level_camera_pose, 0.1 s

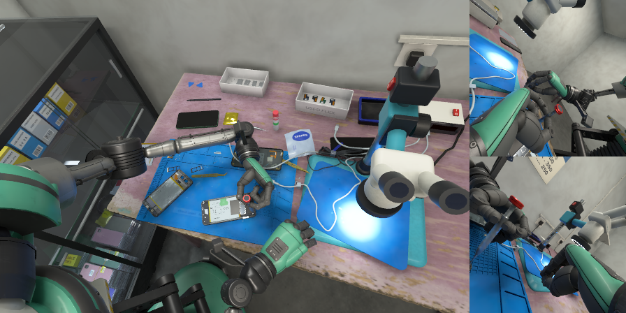R 61 645 171, 49 79 37, 56 -61 56, 0, tips 13 40 123, 21 48 125, 4 50 125, -12 51 122, -28 53 109. L -62 610 222, -46 15 -88, -89 -3 46, 0, tips 17 -38 106, 19 -54 107, 7 -45 63, -10 -43 56, -22 -41 51. Camera 694, -13 84 52, 99 15 0
R515661293549579537556439556000t500500500i500500500m500500500r500500500l500500500 L484653305454515412411497546000t500500500i500500500m500500500r500500500l500500500

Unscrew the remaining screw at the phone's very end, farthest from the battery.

Rt502503500i501503500l500501500 Lt503485491i503515489l501500501
